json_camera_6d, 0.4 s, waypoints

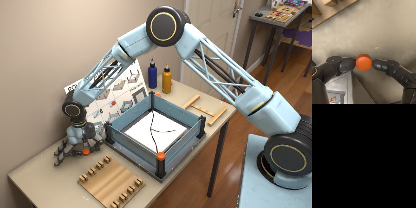R -311 216 1165, -1 79 62, -94 21 -28, 29, tips 0 -27 158, 30 124 157, 0 25 160, -30 122 160. Base. Camera 897, 0 -78 -62
{"arm": {"position": [-0.311, 0.216, 1.165], "rotation": [0.348, 0.583, -0.734, -0.937, 0.207, -0.280], "gripper": 0.029, "thumb": [0.000, -0.027, 0.158], "index": [0.030, 0.124, 0.157], "middle": [0.000, 0.025, 0.160], "ring": [-0.030, 0.122, 0.160]}, "base": [0.000, 0.000, 0.000]}

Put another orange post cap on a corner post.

{"arm": {"position": [-0.311, 0.216, 1.165], "rotation": [0.348, 0.583, -0.734, -0.937, 0.207, -0.280], "gripper": 0.013, "thumb": [0.000, -0.025, 0.157], "index": [0.030, 0.116, 0.164], "middle": [0.000, 0.020, 0.159], "ring": [-0.030, 0.117, 0.163]}, "base": [0.000, 0.000, 0.000]}
